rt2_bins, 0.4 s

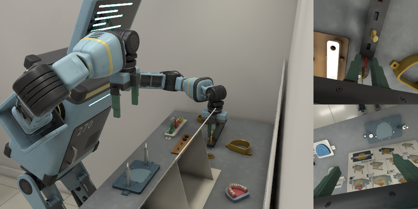R 339 -135 334, 0 0 -100, 0 100 0, 110. L 517 376 41, 0 1 -100, 100 1 0, 22. Base. Camera 795 -964 693, -36 86 -35, 92 39 0

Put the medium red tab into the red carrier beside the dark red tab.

0 128 128 128 128 128 128 0 128 128 128 128 128 128 255 128 128 128
